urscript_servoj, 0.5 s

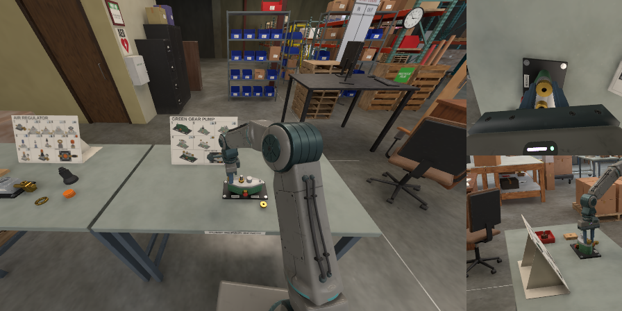R joints -14 34 15 90 -11 57 108, 561 229 88, 0 -2 -100, 96 26 0, 30. Torso joints 484. Camera 10 159 649, 80 8 -60, 10 -99 0
servoj([-0.2495, 0.5884, 0.2672, 1.5792, -0.1962, 1.0034, 1.8834])
rq_move(184)
set_torso([0.484])

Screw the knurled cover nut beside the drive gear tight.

servoj([-0.1877, 0.5914, 0.3550, 1.5854, -0.2606, 1.0121, 1.5031])
rq_move(159)
